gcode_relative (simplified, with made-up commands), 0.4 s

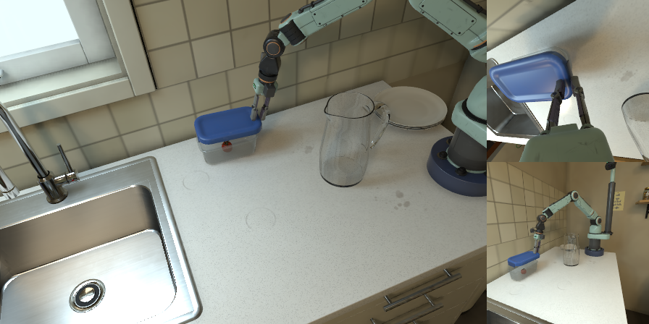R 416 -303 119, 21 -12 -97, -97 7 -22, 12. Camera 688 436 699, -20 -70 -69, -93 36 -9

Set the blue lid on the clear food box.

G91 G1 X1.0 Y-3.2 Z-23.8 A-0.4 B-0.2 C0.0 S0.2
